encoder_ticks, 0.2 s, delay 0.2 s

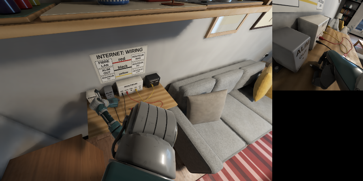R joints 10 0 31 92 -47 -94 110, 386 -471 4, 23 -27 -93, -76 -64 0, 15, tips 17 26 106, 17 68 108, 6 43 74, -10 40 66, -21 39 60. Torso joints 829. Base. Head -75 48. Camera 72 -80 689, 17 -65 -74, -97 -26 0
2167,2046,2395,3099,1509,979,3299,15,17,26,106,17,68,108,6,43,74,-10,40,66,-21,39,60,829,0,0,2048,1194,2593

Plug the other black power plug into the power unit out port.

2169,2048,2398,3078,1511,994,3312,14,17,27,106,17,68,107,6,43,74,-10,40,65,-21,39,60,829,0,0,2048,1195,2593
